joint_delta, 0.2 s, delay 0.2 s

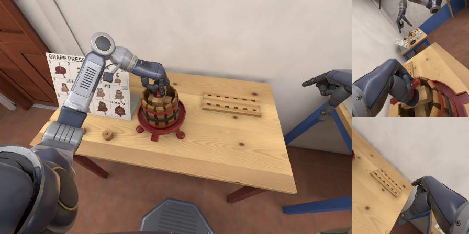R joints 73 63 -47 110 67 -90 4, 472 -336 352, 17 4 -98, 96 21 17, 72, tips 16 -12 123, 16 105 124, 6 44 74, -10 40 66, -21 39 59. L joints 42 55 -47 82 93 -92 -57, 502 137 268, 3 -29 -96, -10 95 -29, 0, tips 21 -44 80, 17 -47 124, 6 -43 75, -10 -40 66, -22 -38 60. Torso joints 642. Base. Head 10 55. Camera 105 11 693, 56 10 -82, 17 -98 0

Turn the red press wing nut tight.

R499502500498500500501501t500500500i500502499m500500500r500499499l500500500 L550515507462530453447500t501499500i499495501m500500500r500500499l500500500 B500500500
